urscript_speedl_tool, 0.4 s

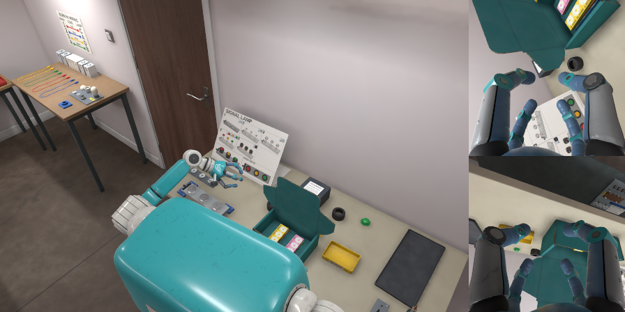R 139 1103 609, 32 82 47, -44 -31 84, 60, tips 0 -36 123, 37 0 123, 0 36 123, -37 0 123. L -52 975 993, 82 57 -2, -42 58 -70, 44, tips 0 29 123, 29 0 123, 0 -29 123, -29 0 123. Base. Camera 1237, -4 65 76, 100 7 0

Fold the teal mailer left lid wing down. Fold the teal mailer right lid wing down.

speedl(in_tool([0.044, -0.028, 0.073, 0.00, 0.00, 0.00]), a=5) # right
rq_move(135) # right
set_thumb([0.000, 0.000, 0.000]) # right
set_index([0.000, 0.000, 0.000]) # right
set_middle([0.000, 0.000, 0.000]) # right
set_ring([0.000, 0.000, 0.000]) # right
speedl(in_tool([-0.052, 0.051, 0.052, 0.00, 0.00, 0.00]), a=5) # left
rq_move(166) # left
set_thumb([0.000, 0.000, 0.000]) # left
set_index([0.000, 0.000, 0.000]) # left
set_middle([0.000, 0.000, 0.000]) # left
set_ring([0.000, 0.000, 0.000]) # left
set_base([0.000, 0.000, 0.000])
